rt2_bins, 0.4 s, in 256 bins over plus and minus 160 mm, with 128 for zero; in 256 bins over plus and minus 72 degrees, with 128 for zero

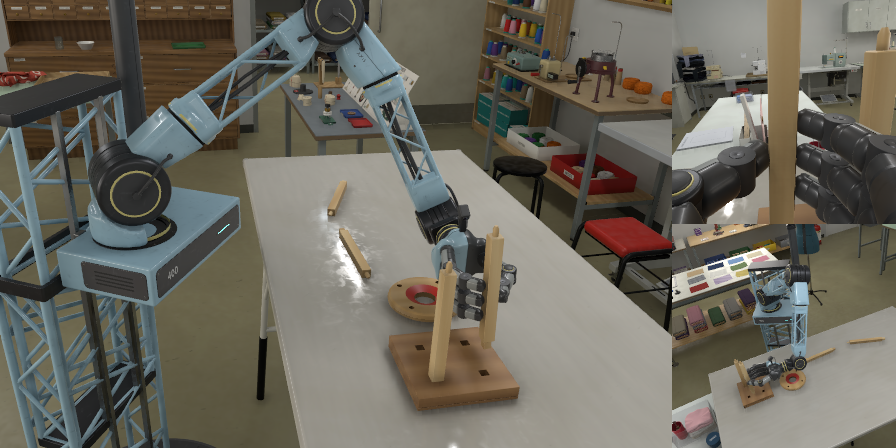R 743 21 1112, 45 -89 -4, -89 -45 -12, 16, tips 0 -22 176, 30 16 179, 0 18 178, -30 19 178. Camera 777 -945 1683, -27 86 -43, 95 32 3

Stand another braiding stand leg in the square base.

0 133 111 122 121 135 129 253 128 128 128 128 128 128 128 128 128 128 128 128
